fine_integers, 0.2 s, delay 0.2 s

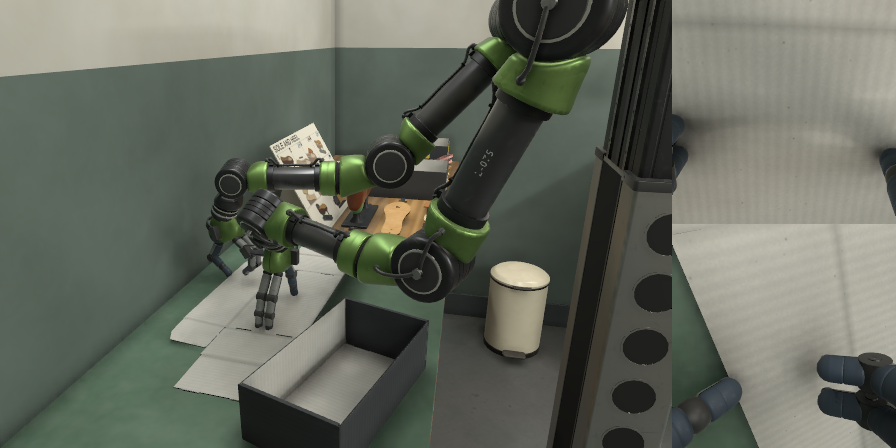R 665 -135 20, -29 7 -95, -93 20 30, 45, tips 0 -35 131, 12 28 130, -12 27 130. L 528 -22 15, 3 1 -100, -11 -99 -1, 126, tips 0 76 145, 12 -74 146, -12 -74 146. Base. Camera 186 905 552, 22 -92 -34, -97 -23 0
66468,-13483,1959,18432,-22815,-3517,4509,0,-3460,13133,1152,2774,13037,-1152,2743,13049,52797,-2244,1488,-31265,1704,-420,12610,0,7550,14509,1152,-7418,14640,-1152,-7372,14649,0,0,0

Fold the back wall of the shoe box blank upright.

65096,-13475,4828,18301,-22768,-3632,2920,0,-1906,12636,1151,2784,13028,-1151,2753,13040,52912,-2140,557,-31015,1609,-472,11727,0,7287,14630,1152,-7349,14666,-1152,-7070,14850,-5,-10,1
